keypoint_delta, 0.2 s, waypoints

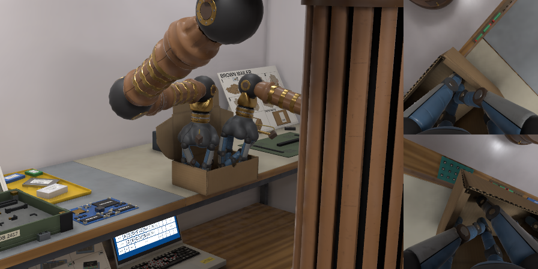R 108 578 1982, -20 98 -8, -88 -21 -42, 0, tips 0 26 162, 34 -4 190, -1 34 190, -35 -5 190. L -13 575 1860, -7 100 -7, -71 -10 -70, 0, tips 0 -32 154, 26 -5 189, -1 -35 189, -36 1 191. Base. Camera 1412, 0 23 97, 100 -1 0

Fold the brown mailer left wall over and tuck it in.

R499486506522502508526506500t500501499i501491499m500498500r498495500 L494497494506502507506501507t500511510i506500501m500500499r501497499 B500500501
